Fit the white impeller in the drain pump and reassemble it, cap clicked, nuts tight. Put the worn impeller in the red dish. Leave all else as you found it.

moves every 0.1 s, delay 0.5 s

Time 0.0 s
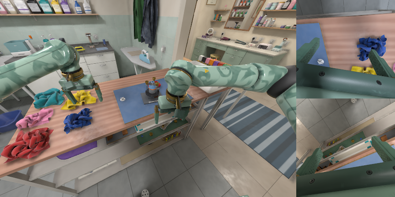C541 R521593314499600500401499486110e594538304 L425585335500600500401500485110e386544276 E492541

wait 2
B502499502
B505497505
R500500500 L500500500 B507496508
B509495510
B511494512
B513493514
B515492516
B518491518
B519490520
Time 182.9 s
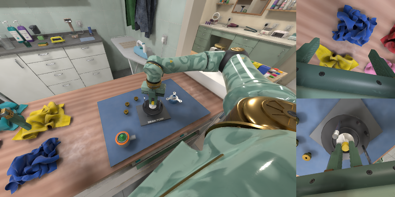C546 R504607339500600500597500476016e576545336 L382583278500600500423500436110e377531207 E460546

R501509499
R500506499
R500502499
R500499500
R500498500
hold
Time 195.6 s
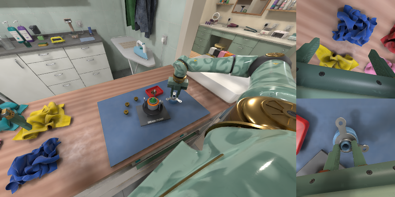C546 R541617363500600500597500476026e598544322 L382584279500600500423500436110e377531207 E460546

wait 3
R500490499
R500475499
R499459499
R497450497
R495447496
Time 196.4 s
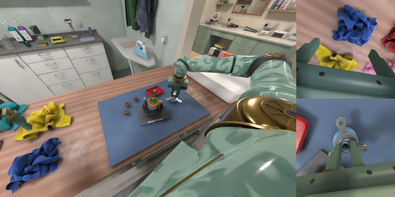C546 R541617363500600500597500476020e598544322 L382584279500600500423500436110e377531207 E460546

R492446495
R487447492
R482449488
R475455483
R468463478e479485516 Le499500500
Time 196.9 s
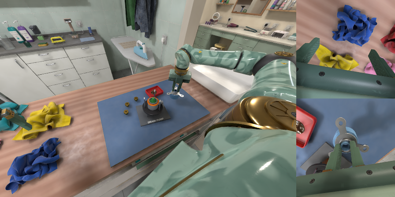C546 R540602363500600500597501476020e600542320 L382583279500600500423500436110e377531207 E460546

R461478473
R458492471
R457507470500500500500
R459515472
R468517478
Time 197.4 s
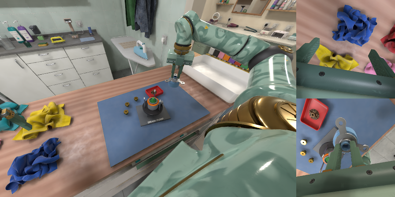C546 R532575357500600500597501476020e594538325 L382584279500600500423500436110e377531207 E460546

R479515485
R490509492
R497503497
hold
hold
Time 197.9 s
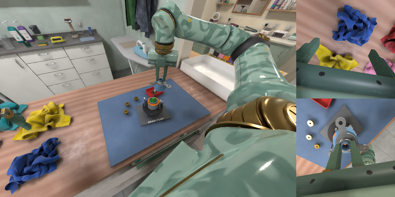C546 R510572342501600501597500476020e580533334 L382583278500600500423500436110e377531207 E460546

R500501500500501500500
R499505500500502500500
R500513500
R500519500
R500519500
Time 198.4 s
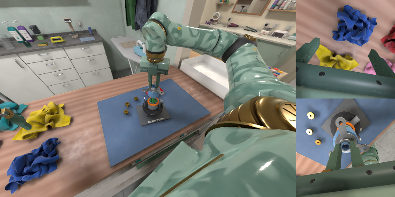C546 R504576338500600500597500476020e576535336 L382583278500600500423500436110e377531207 E460546

R500516499
R501513499
R501510499
R500505499
hold
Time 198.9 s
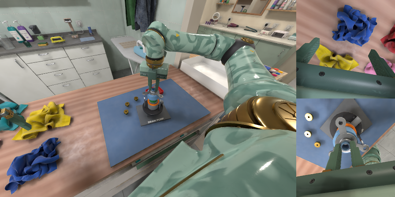C546 R504583339500600500597500474020e576537336 L382583278500600500423500436110e377531207 E460546

hold
hold
R501503500
R501507500
hold
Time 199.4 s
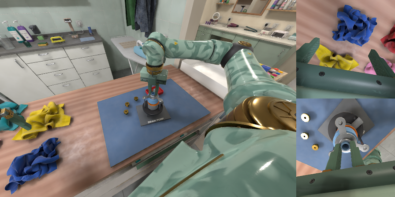C546 R504588338500600500597500474020e576540336 L382583278500600500423500436110e377531207 E460546

R500502499
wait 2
R500501500
R500500500500500500510
R501500500500500500507
R501498499
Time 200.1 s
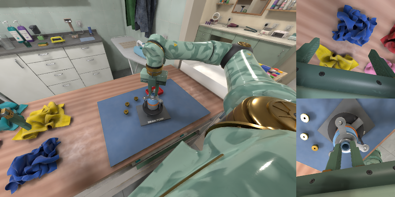C546 R504589339500600500597500474020e576540336 L382583278500600500423500436110e377531207 E460546

R500490499500497500500
R498479500500494500510
R491472503500488500500
R482471505500482500500
R470482509500479499500e470483509
R461496513500477499500
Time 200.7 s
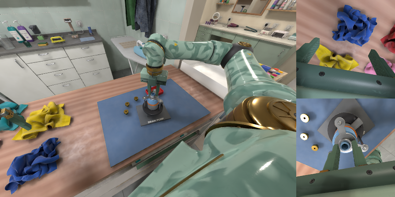C546 R504589338500600500597500474027e577540336 L382583278500600500423500436110e377531207 E460546

R457511514500475500500
R456523514500474501500
R460532513500474501500
R464538511500473500500
R469543510501473501500
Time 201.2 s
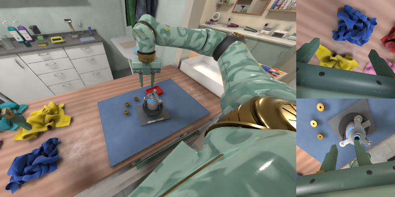C546 R494578342500600500600500504037e568534339 L381584279500600500423500436110e377531207 E460546

R474546508501473501500
R481549506500473501500
R487549504500475501500
R493542502500479501500
R497530501501485501500
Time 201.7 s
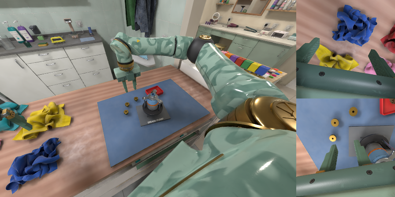C546 R472593349501600499586500551037e546537342 L382584279500600500423500436110e377531207 E460546

R499516500501492501500
hold
R501501500500500500500
R501500500
R501501499
